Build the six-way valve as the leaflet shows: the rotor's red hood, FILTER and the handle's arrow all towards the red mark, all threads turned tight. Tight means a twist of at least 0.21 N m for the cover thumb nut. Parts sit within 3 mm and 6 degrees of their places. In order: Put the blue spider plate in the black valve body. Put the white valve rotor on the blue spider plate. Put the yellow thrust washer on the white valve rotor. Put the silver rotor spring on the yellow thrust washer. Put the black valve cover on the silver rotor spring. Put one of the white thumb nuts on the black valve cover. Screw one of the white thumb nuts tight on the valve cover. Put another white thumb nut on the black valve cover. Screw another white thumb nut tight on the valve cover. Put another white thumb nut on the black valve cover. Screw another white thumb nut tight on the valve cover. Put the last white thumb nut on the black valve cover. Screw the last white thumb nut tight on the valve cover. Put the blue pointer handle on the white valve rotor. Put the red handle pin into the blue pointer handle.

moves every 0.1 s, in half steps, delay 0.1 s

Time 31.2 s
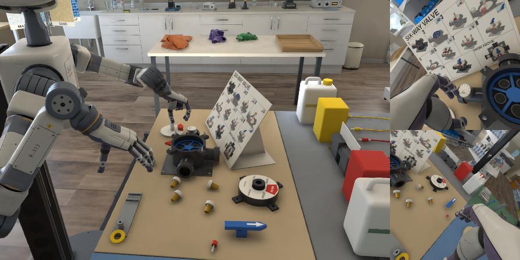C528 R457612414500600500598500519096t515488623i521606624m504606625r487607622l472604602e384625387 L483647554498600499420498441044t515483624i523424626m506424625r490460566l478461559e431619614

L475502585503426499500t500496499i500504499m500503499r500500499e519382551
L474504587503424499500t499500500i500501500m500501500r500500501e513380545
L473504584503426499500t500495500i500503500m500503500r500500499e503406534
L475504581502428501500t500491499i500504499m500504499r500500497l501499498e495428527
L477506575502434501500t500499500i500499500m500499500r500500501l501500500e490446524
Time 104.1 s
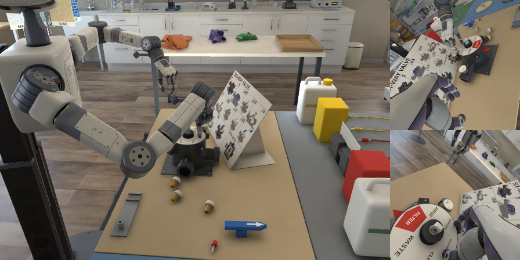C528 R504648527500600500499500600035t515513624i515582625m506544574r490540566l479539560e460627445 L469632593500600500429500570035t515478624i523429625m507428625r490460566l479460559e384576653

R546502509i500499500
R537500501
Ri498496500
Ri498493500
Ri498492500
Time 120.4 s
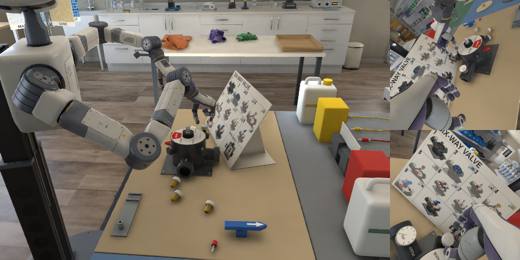C528 R511642536500600502593500536027t515518624i515576626m506543574r490541566l479539558e461628455 L470632593500600500429500570035t515478624i523429625m507428625r490460566l479460559e384576653

Rl500500501
hold
R505496487497506501500
R516490470494514503500
R531484444488526505500
R540480421483538509500
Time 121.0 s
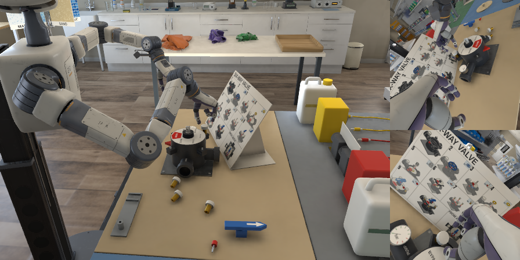C528 R514641530498600497596503528027t515518624i515576626m506543574r490540566l478539559e462626454 L470632593500600500429500570035t515478624i523429625m507428625r490460566l479460559e384576653

R533480401482544510500
R516484391483548513500
R490492383482548515500e501488459
R471500380482548515500e505466429
R453516386484544516500e508434396
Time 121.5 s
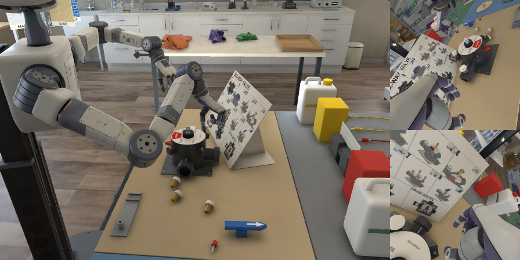C528 R515638502483598486598515485027t515518624i515576626m506543574r490540566l478539559e464620444 L470632593500600500429500570035t515478624i523429625m507428625r490460566l479460559e384576653

R446530391486540515500e503420385
R437548398488536516500e488442398
R430564410491532515500e472476414
R425574419494528515500e465486421
R426578424495526513500e468472425
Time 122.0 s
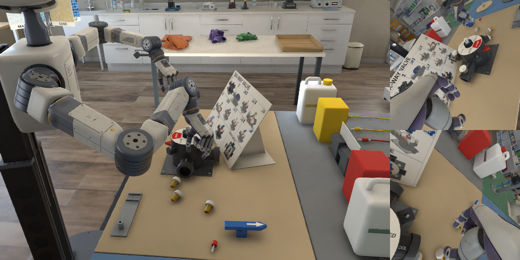C528 R498650477467593485586523455027t515518624i515576626m506543574r490540566l478539559e460608419 L470632593500600500429500570035t515478624i523429625m507428625r490460566l479460559e384576653

R435568434496522511500e474466438
R448556446497518510500e479468453
R467544466499512506500e486482473
R484536484
R495524497499502502500
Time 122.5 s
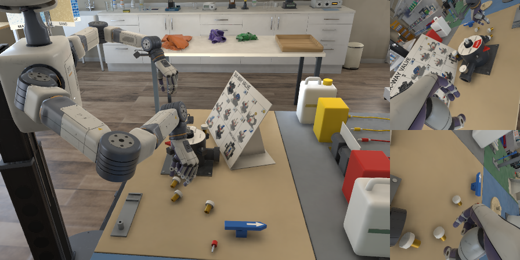C528 R487664465460591488578527443027t515518624i515576626m506543574r490540566l478539559e455603409 L470632593500600500429500570035t515478624i523429625m507428625r490460566l479460559e384576653

hold
R500502500
hold
hold
R500516500
R500534500501500498500
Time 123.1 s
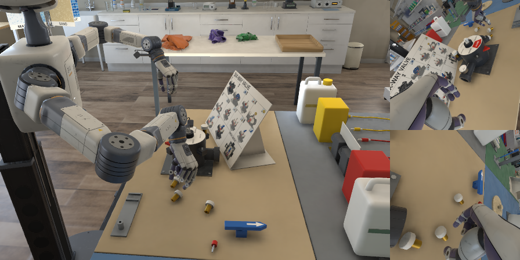C528 R487666465460591488578527443027t515518624i515576626m506543574r490540566l478539559e455604409 L470632593500600500429500570035t515478624i523429625m507428625r490460566l479460559e384576653

R500546500
R500550500
R500542500
R500528500
R500512500
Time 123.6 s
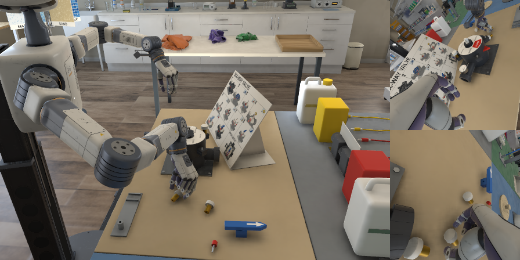C528 R487677465460591488578527443027t515518624i515576626m506543574r490540566l478539559e454608410 L470632593500600500429500570035t515478624i523429625m507428625r490460566l479460559e384576653

hold
Ri500501500
Rt501505500i500494500
hold
Rt500505500i500494500
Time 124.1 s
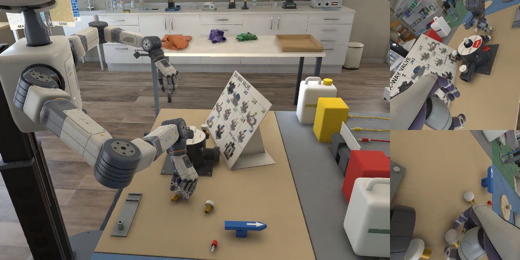C528 R487677465460591488578526443022t515521624i515572626m506543574r490540566l478539559e454608410 L470632593500600500429500570035t515478624i523429625m507428625r490460566l479460559e384576653

Rt500504500i500494500
Rt500504500i500494500
Rt500504500i500494500
Rt500504500i500493500
Rt500503499i500495498
